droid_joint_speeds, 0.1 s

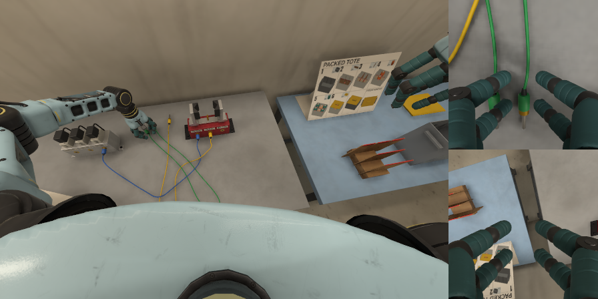R joints 144 78 -117 111 -70 110 124, 381 -360 1269, 0 0 -100, 0 100 0, 24, tips 19 -20 131, 19 20 131, -19 20 131, -19 -20 131. L joints 73 58 -106 72 94 -60 -29, 478 405 881, -4 -4 -100, -74 68 0, 25, tips 19 21 131, 19 -21 131, -19 -21 132, -19 20 131. Torso joints 830. Base. Camera 115 5 1508, 43 3 -90, 7 -100 0

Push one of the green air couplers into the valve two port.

[0.00, 0.00, 0.00, 0.00, 0.00, 0.00, 0.00, 0.78, 0.000, 0.000, 0.000, 0.000, 0.000, 0.000, 0.000, 0.000, 0.000, 0.000, 0.000, 0.000, -0.09, -0.08, 0.02, -0.12, 0.02, 0.06, -0.04, 0.78, 0.000, 0.000, 0.000, 0.000, 0.000, 0.000, 0.000, 0.000, 0.000, 0.000, 0.000, 0.000, 0.000, 0.000, 0.000, 0.00]
